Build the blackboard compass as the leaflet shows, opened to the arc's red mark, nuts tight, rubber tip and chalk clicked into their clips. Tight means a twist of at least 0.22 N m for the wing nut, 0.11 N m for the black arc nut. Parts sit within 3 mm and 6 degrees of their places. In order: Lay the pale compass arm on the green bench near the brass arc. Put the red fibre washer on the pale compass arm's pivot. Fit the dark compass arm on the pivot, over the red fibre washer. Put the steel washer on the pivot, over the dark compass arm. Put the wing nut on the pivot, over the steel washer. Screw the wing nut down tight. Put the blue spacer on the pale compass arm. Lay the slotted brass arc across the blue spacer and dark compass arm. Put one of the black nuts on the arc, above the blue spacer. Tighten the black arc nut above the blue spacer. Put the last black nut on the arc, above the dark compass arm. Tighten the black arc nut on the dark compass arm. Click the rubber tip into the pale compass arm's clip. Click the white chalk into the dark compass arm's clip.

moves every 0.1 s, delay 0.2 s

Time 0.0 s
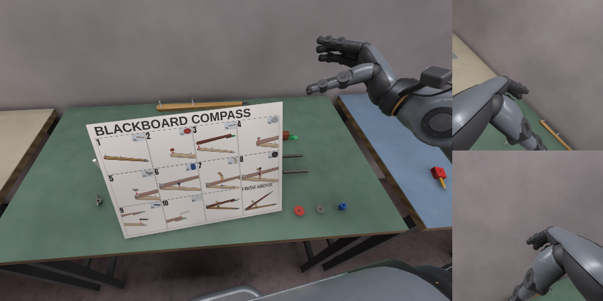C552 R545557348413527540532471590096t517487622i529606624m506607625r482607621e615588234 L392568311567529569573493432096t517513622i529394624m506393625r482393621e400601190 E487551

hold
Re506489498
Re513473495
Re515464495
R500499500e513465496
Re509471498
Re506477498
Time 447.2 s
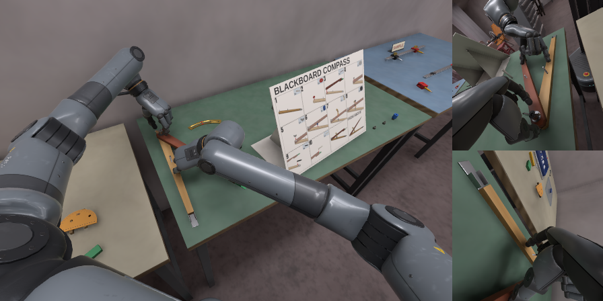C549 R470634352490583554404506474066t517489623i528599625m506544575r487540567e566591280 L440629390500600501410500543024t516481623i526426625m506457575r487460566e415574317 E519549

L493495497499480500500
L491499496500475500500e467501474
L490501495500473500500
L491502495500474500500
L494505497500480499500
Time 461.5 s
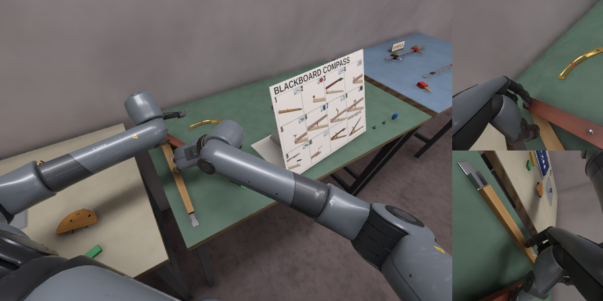C549 R470634352491583555404507474063t517490622i528597626m506544575r487540567e566591280 L443630379500600500535500406024t516481623i526424625m506457575r487460566e391584287 E519549

Ri499492501
L498501501i500502500
hold
Li500500501
Li500499500
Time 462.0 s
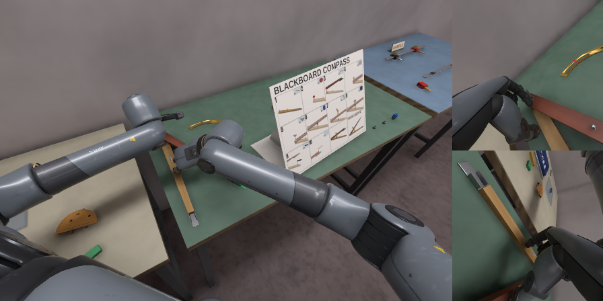C549 R470634352491583554404507474063t517490622i528597626m506544575r487540567e566591280 L442630378500600500537500407022t516481623i526429624m506457575r487460566e390584286 E519549

hold
Ri499491501 Li500498500
Li500498500
Li500497500
Ri499491502
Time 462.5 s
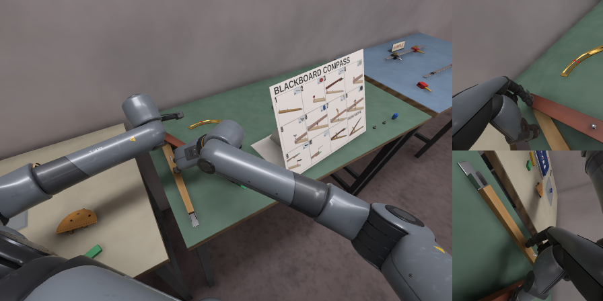C549 R470634352491583554404507474063t517490622i528597626m506544575r487540567e566591280 L442630378500600500537500407022t516481623i526428625m506457575r487460566e390584286 E519549

Li500497500
Li500496501
hold
hold
Rt503503500
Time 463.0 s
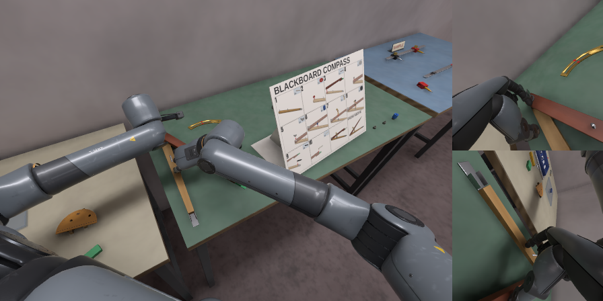C549 R470634352491583554404507474063t517490622i528597626m506544575r487540567e566591280 L442630378500600500537500407023t516481623i526427625m506457575r487460566e390584287 E519549

Li500496500
Ri499492501
Rt503503501
hold
Li500496500
hold
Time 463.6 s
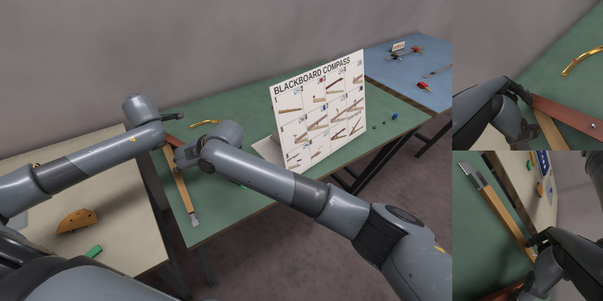C549 R470634352491583554404506474064t517490622i528597626m506544575r487540567e566591280 L442630378500600500537500407023t516481623i526427625m506457575r487460566e390584286 E519549

hold
Li500496501
hold
Ri499491502 Li500496501
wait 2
Ri499491501
Ri499492501
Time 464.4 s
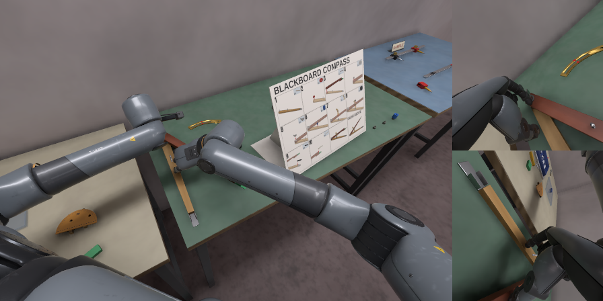C549 R470634353491583555404507474063t517491622i528597626m506544575r487540567e566591280 L442630378500600500537500407024t516481623i526426625m506457575r487460566e390584287 E519549

hold
Rt504503500i499493501
Li500497500
Ri499492501
Rt504503501
hold
Ri499491502 Li500497500
Ri499491502
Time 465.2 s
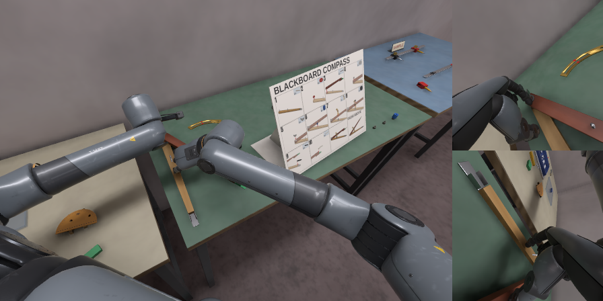C549 R470634352491583554404507474064t517490622i528597626m506544575r487540567e566591280 L442630378500600500537500407024t516481623i526426625m506457575r487460566e390584287 E519549

hold
hold
hold
hold
Ri499492501
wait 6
L498497502
Ri499491501 L498493504
Ri499491502 L496489510500502500500i500498500
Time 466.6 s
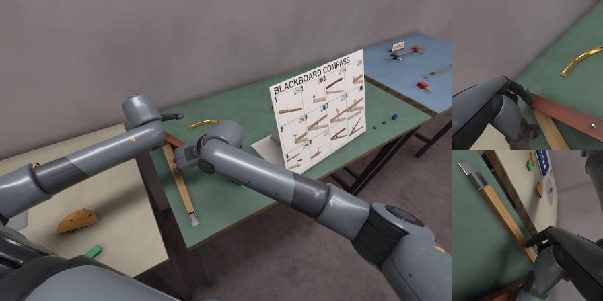C549 R470634352491583555404507474063t517491622i528597626m506544575r487540567e566591280 L442630378500600500537500407024t516481623i526426625m506457575r487460566e390584287 E519549

L495488518500505500500
L493492526499511500500i500499500
Ri499491501 L493498529499518500500i500502500
Ri499492501 L495500522500525500500
Ri499493501 L498501512501530500500
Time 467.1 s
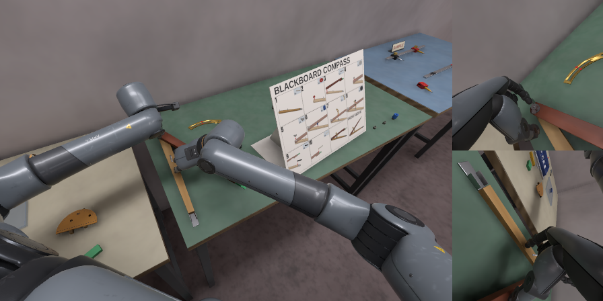C549 R471634353491583555404507474063t517491622i528597626m506544575r487540567e566591280 L440625384500600499528500404025t516481623i526424625m506457575r487460566e390582289 E519549

L500501505501532500500e490481495
L501501503500531500500
L501501502500525500500
L500501502500517500500
L500502501500509500500
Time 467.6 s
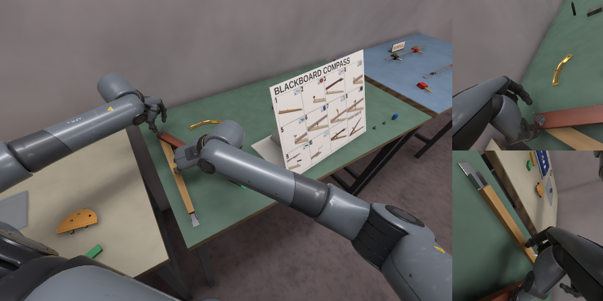C549 R471634353491583554404507474063t517491622i528597626m506544575r487540567e566591280 L439625390499600500471500404024t516481623i526426625m506457575r487460566e387573289 E519549

hold
hold
L500501502
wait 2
R503510502
R503508502
R503504502
R503498502
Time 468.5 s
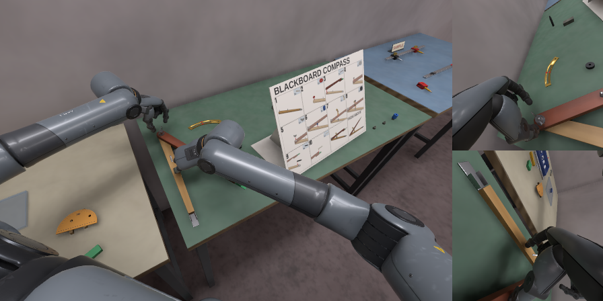C549 R471634352491583554404507474063t517491622i528597626m506544575r487540567e566591280 L439625390499600500460500408024t516481623i526426625m506457575r487460566e387572289 E519549

R502488501
R501478500i500503500
R500477499t498497500i501511498
R500483500t496496500i501511498
R500490500i501508498
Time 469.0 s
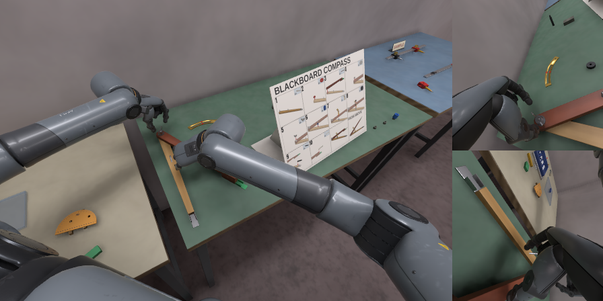C549 R471628352492584554404508474058t521493623i528593627m506544575r487540567e567588281 L439625390499600500460500408024t516481623i526426625m506457575r487460566e387572289 E519549

hold
hold
hold
R500500499i500499500
R500501498t500501501i500497501
R500502497500500501500t500504501i500494502
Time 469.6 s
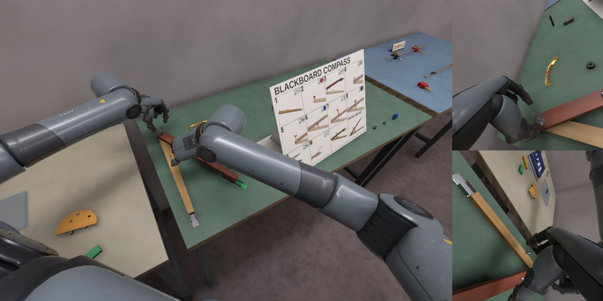C549 R471624352492584554404508474067t517489623i529603624m506544575r487540567e567587282 L439625390499600500460500408024t516481623i526426625m506457575r487460566e387572289 E519549

R500501495t500517504i499481503m500500497r500500498
R500501493499500501500t500505501i500496500m500500499r500500501
R500502492499500502500t500512502i500491501m500500499r500500499
R500503492499500502500t500493498i501509498m500500502r500500501
R500502492499500502500t500498498i500502498m500500501
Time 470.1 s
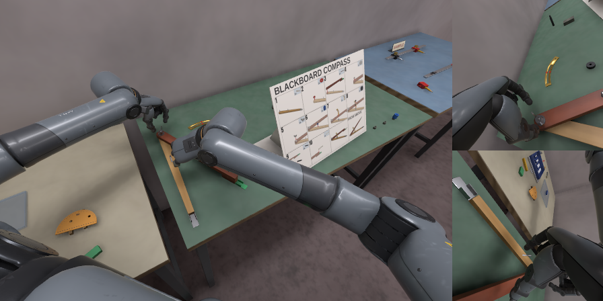C549 R471625350491584554404507474050t517500625i527589627m506544573r487540566e569588281 L439625390499600500460500408024t516481623i526426625m506457575r487460566e387572289 E519549

R500502493i501504498m500500501
R500502493499501502500t500504499i500497499
R500502492t500504500i500496500
R500502492499500502500t500505500i500495500
R499502492t500505500i500495500
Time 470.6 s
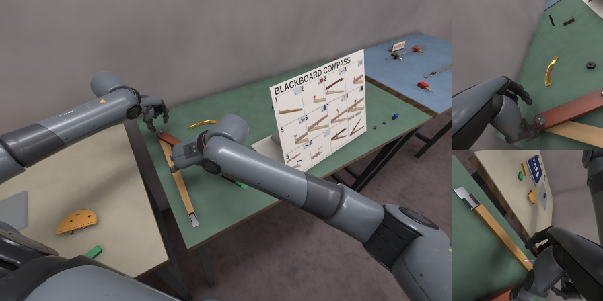C549 R471626346489585552403503475051t517500624i528592625m506544575r487540567e571591278 L439625390499600500460500408024t516481623i526426625m506457575r487460566e387572289 E519549

R500502493499500502500t500507500i500495500
R500502493t500505500i500495500
R500502492500500502500t500506500i500495500
R500502492499500502500i500495500
R500502490499500502500t500505500i500495500
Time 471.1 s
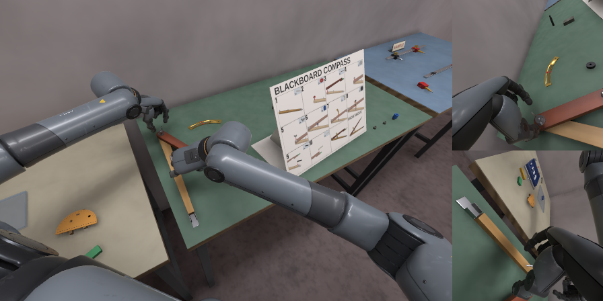C549 R471627341486585551403499474039t517508624i527585625m506544575r487540567e573594275 L439625390499600500460500408024t516481623i526426625m506457575r487460566e387572289 E519549

R500504484499500503500t500508500i500495500
R500506477498501505500t500502500i500495500
R500507473497501506500t500502500i500495500
R500507472497500506500t500502500
R500507476498500505500t500503500
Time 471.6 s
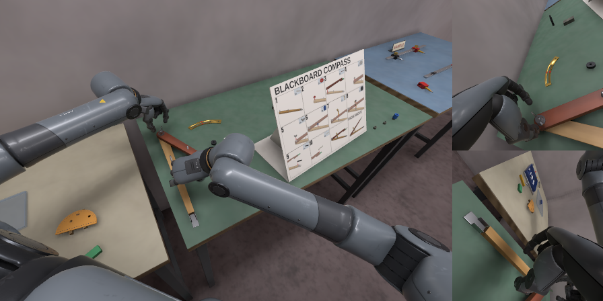C549 R470629333480585549403492475028t517515624i526577625m506544575r487540567e577599269 L439625390499600500460500408024t516481623i526426625m506457575r487460566e387572289 E519549

R499505482499500504500t500509499i499490498m500500499r500500499
R500503491499500502500t501519496i498480495m500500497r500500497
R500501497t499500500i500502500m500500501r500500501
Rm500500501r500500501
Rt499490502
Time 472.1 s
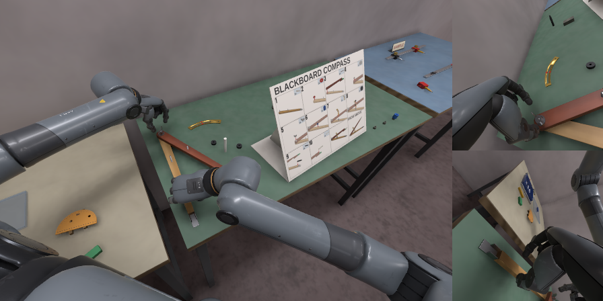C549 R470632323475585546404484476007t518528622i525561622m506544573r487540565e580603263 L439625390499600500460500408024t516481623i526426625m506457575r487460566e387572289 E519549

R500500500
R500504500
R500509499t500501500i500499500
R500514499
R500516499t501503500
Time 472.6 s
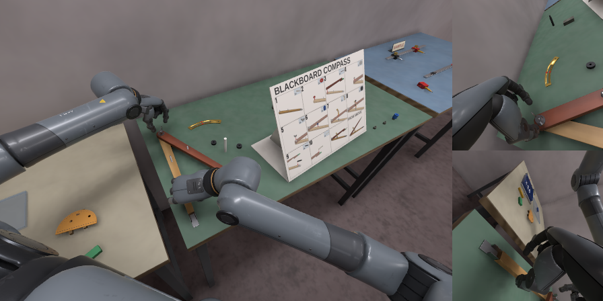C549 R470632323475585546404484476023t516518624i526574625m506544575r487540566e580603263 L439625390499600500460500408024t516481623i526426625m506457575r487460566e387572289 E519549

R500513499t501505499i500497500
R500507500t501516497i499486497m500500498r500500498
R500503500t500503500i500498500m500500501r500500501
Rt499496501i500503501m500500501r500500501
Rt500491502
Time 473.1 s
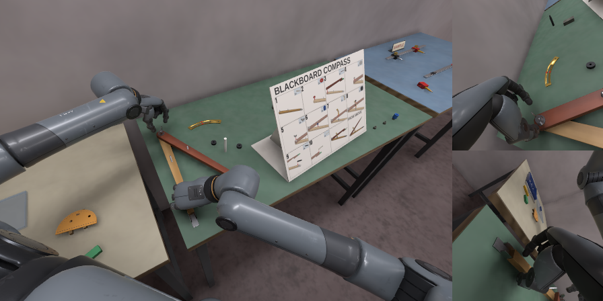C549 R470639323475585546404484476014t517526623i525568624m506544574r487540566e579605261 L439625390499600500460500408024t516481623i526426625m506457575r487460566e387572289 E519549

R500501500t500492501
Rt500493500 L500500500
R500502500t501494500
R499502500t501495501
R499501499
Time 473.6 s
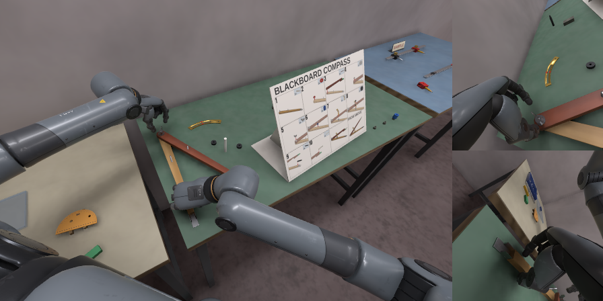C549 R470639323474585546404484476018t516522623i526571625m506544575r487540567e579605261 L439625390499600500460500408024t516481623i526426625m506457575r487460566e387572289 E519549

R499502499
Rt502497500
Rt502498500
Rt503499500
hold
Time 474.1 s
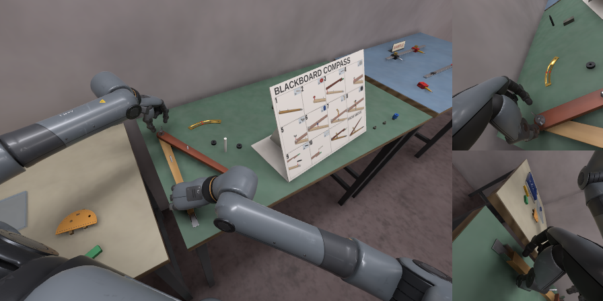C549 R469639322475585547404485476021t516519624i526571625m506544575r487540567e579605261 L439625390499600500460500408024t516481623i526426625m506457575r487460566e387572289 E519549

Rt503500500
R499502499
R498502499t503501500
hold
Rt504503500
Rt504504500
hold
Rt504504500
R498502498t503504500
R497502498t503504500
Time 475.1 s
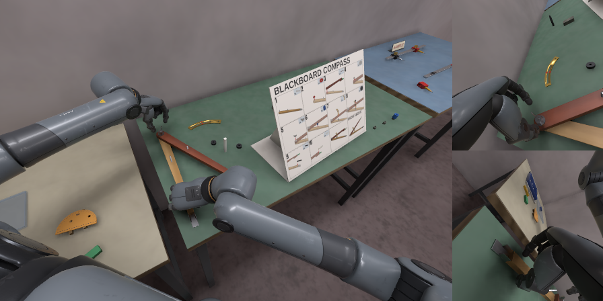C549 R468638322475585547404485476021t517520624i526571625m506544575r487540567e578606262 L439625390499600500460500408024t516481623i526426625m506457575r487460566e387572289 E519549

Rt503504500
hold
hold
R499502499
R498503499
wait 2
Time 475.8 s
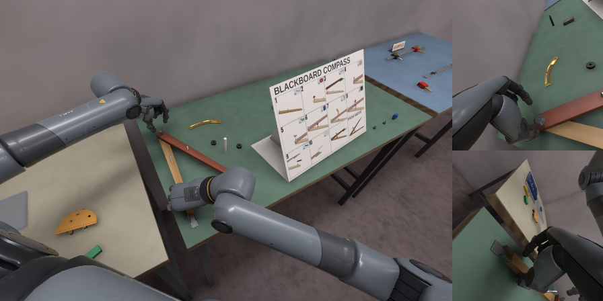C549 R468638322475585547404485476019t517522624i526571625m506544575r487540567e577606262 L439625390499600500460500408024t516481623i526426625m506457575r487460566e387572289 E519549

R502501500
R504499501t502502500
R506491502
R506482503
R503477502t498498500
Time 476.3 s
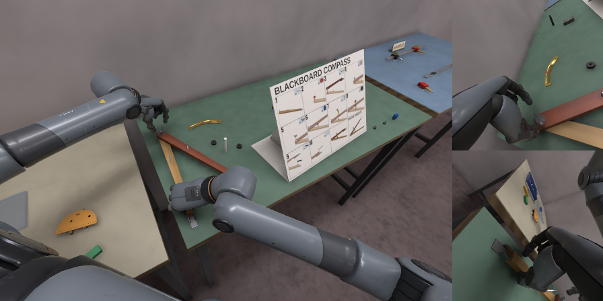C549 R469638322475585546404485476017t519524624i526571625m506544575r487540567e578605261 L439625390499600500460500408024t516481623i526426625m506457575r487460566e387572289 E519549

R501479500
R500488500t498498500
hold
hold
hold
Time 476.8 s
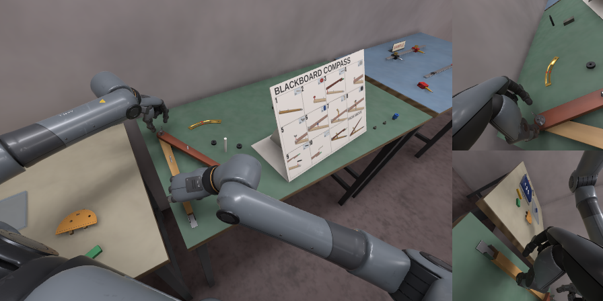C549 R470629323475585546404485476018t517522624i526571625m506544575r487540567e580602264 L439625390499600500460500408024t516481623i526426625m506457575r487460566e387572289 E519549

R500500500t500499500i500501500
R500500501t500497500i500503500
R500499503t500496500i500503500
R500499505501500499500t500498500
R500500506t500495500i500504500
R500500506501500499500t500498500i500502500
R500499506500500498500t500493500i501506500
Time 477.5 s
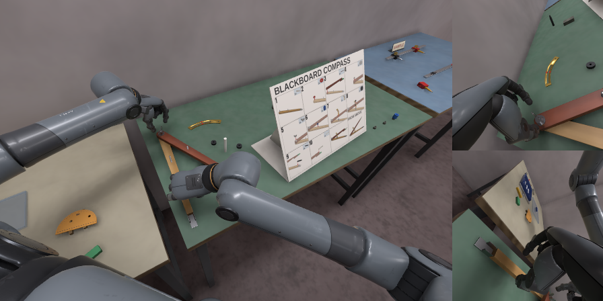C549 R470629325475585547404486476024t517518624i526575625m506544575r487540567e580602265 L439625390499600500460500408024t516481623i526426625m506457575r487460566e387572289 E519549

R501499506500500498500t500498500i500502500
R501499507501500499500t500493500i501506500e496500502
R500499507501500499500t500498500i500502500
R500500506501500498500t500493500i501507500
R500500506t500498500i500502500
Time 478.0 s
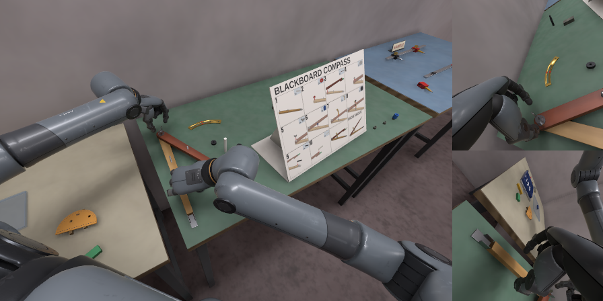C549 R470629328478585548404488476035t517511624i527581625m506544575r487540567e578601267 L439625390499600500460500408024t516481623i526426625m506457575r487460566e387572289 E519549

R500499506501500499500t500494500i501506500
R501499507501500498500t500498500i500502500
R501500507t500493500i501507500
R500500506500500499500t500497500i500503500
R500499506501500499500t500493500i500507500
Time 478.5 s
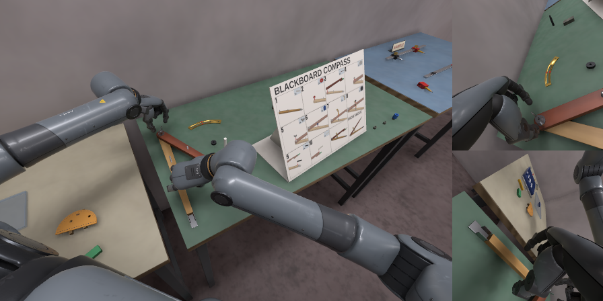C549 R471629332480585549403492475044t517505624i527588625m506544575r487540567e577599269 L439625390499600500460500408024t516481623i526426625m506457575r487460566e387572289 E519549

R501499507501500498500t500496500i500503500
R501499507t501492500i501508500
R500499509501500498500t500497500i500503500
R500499515501500497500t500493499i500507500
R500499521502499495500t500496500i500503500
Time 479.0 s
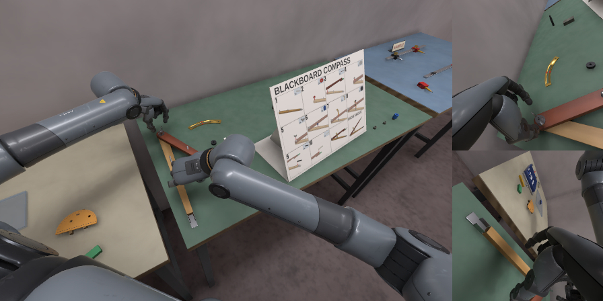C549 R471628336483585550403495475058t517496624i528597625m506544575r487540567e575597272 L439625390499600500460500408024t516481623i526426625m506457575r487460566e387572289 E519549

R501498526503499494500t500494499i500505499
R501498527503500494500
R501499524502500494500
R501499517501500496500
R501499509501500498500
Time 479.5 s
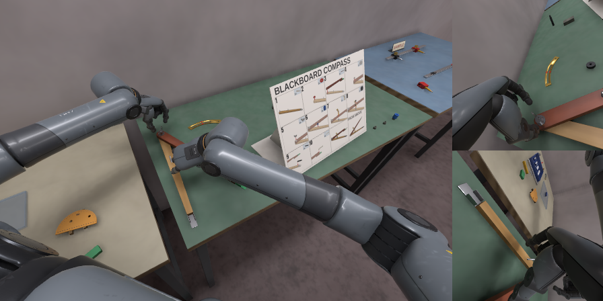C549 R471628349491584553404506474066t517489623i529601625m506544575r487540567e569589279 L439625390499600500460500408024t516481623i526426625m506457575r487460566e387572289 E519549

hold
hold
hold
R499504500
R499508501
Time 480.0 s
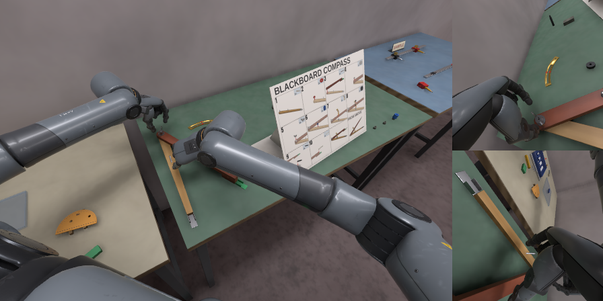C549 R472628352493584554404508474067t517489622i529602625m506544575r487540567e567588281 L439625390499600500460500408024t516481623i526426625m506457575r487460566e387572289 E519549

R498512501
R498513500500501501500
R499511500
R500509500
R500508500
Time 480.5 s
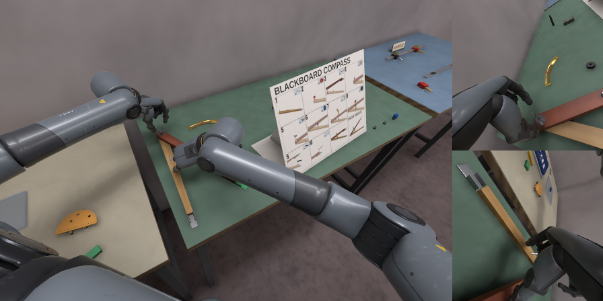C549 R471633352493584554403507475067t517489622i529602625m506544575r487540567e566590280 L439625390499600500460500408024t516481623i526426625m506457575r487460566e387572289 E519549

R500507499
R500508500i500503499
R500509500
Rt502501501
Ri500504499
